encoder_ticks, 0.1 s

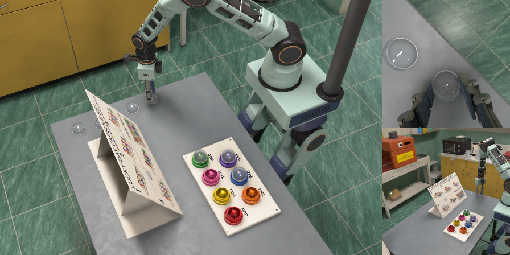R joints 20 47 -22 107 32 32 -33, 404 -284 832, 0 1 -100, -50 -87 0, 43. Torso joints 397. Base. Camera 786 894 2160, -27 -57 -78, -90 43 0
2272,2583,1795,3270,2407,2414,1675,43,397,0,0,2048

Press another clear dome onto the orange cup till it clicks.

2254,2546,1776,3283,2388,2439,1691,35,398,0,0,2048
